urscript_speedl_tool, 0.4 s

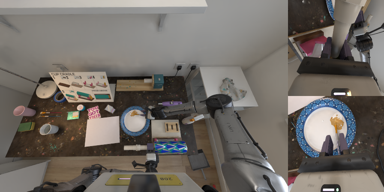R -7 784 153, -74 67 8, 11 0 99, 21. L 40 724 -85, -1 66 75, -1 -75 66, 26. Base. Head 0 69. Camera 864, 0 93 36, 100 0 0

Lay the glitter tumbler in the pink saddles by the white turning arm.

speedl(in_tool([0.000, 0.000, 0.000, 0.00, 0.00, 0.00]), a=5) # right
rq_move(197) # right
speedl(in_tool([-0.002, -0.057, 0.048, 0.00, 0.00, 0.00]), a=5) # left
rq_move(255) # left
set_base([0.000, 0.000, 0.000])
set_head([0.00, 0.00])
